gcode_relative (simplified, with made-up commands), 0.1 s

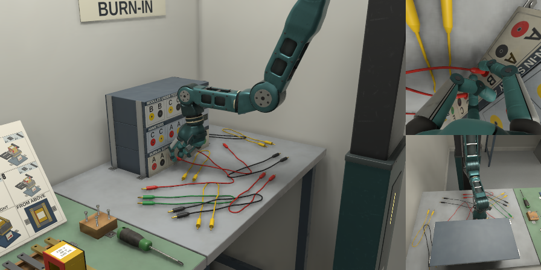R 509 53 887, 48 0 -88, 88 1 48, 30, tips 0 30 106, 17 10 152, -18 10 152. Base. Camera -317 1080 1441, 54 -77 -34, -82 -58 -1

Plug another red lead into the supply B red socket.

G91 G1 X-2.3 Y-0.3 Z-1.8 A0.4 B-2.5 C0.0 S29.6
